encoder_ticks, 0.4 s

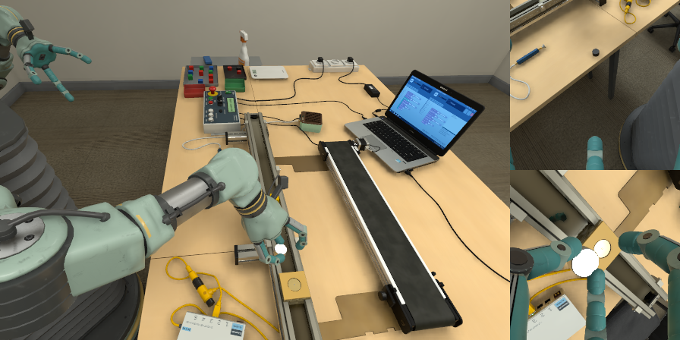R joints 71 90 -84 92 -139 75 -73, 406 -697 925, 26 -40 -88, -47 -85 24, 34, tips 0 -22 147, 28 16 147, -18 12 147. L joints 41 40 -24 137 -114 87 -99, 367 49 1081, 9 -87 -48, -87 -30 38, 142, tips 0 82 147, 71 -41 147, -71 -41 147. Torso joints 382. Camera 105 -823 1448, 59 42 -69, 61 -79 4
2854,3073,1089,3097,470,2900,1217,34,0,-22,147,28,16,147,-18,12,147,2513,2498,1771,3604,756,3042,924,142,0,82,147,71,-41,147,-71,-41,147,382

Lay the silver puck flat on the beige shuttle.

2802,3070,1056,2984,556,2746,1204,20,0,-14,144,28,16,147,-9,-1,141,2512,2499,1771,3603,756,3042,923,142,0,82,147,71,-41,147,-71,-41,147,382
